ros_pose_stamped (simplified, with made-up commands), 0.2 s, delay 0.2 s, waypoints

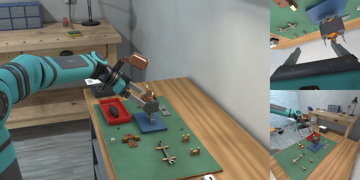R 497 369 182, 77 -13 -62, 16 99 0, 104. Camera 218 -686 728, 21 88 -43, 97 -24 -1
pose: {position: {x: 0.4968, y: 0.3691, z: 0.1815}, orientation: {x: 0.071, y: 0.898, z: -0.037, w: 0.433}}
gripper: {position: 0.1037}

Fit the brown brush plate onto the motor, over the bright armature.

pose: {position: {x: 0.4621, y: 0.3360, z: 0.1254}, orientation: {x: 0.020, y: 0.985, z: -0.003, w: 0.170}}
